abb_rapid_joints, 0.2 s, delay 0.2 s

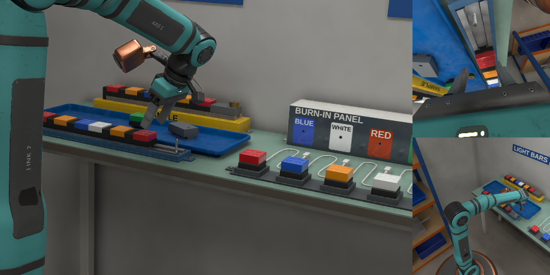R joints 7 -1 112 29 72 -101, 631 30 78, 4 46 -89, -99 10 0, 60. Camera -712 -676 453, 89 37 -26, 40 -92 5
MoveAbsJ [7.3,-1.0,112.3,29.0,71.8,-101.3], vmax, fine, tool0;
g_MoveTo 60.1;

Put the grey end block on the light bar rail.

MoveAbsJ [7.5,5.4,104.3,29.4,66.5,-87.8], vmax, fine, tool0;
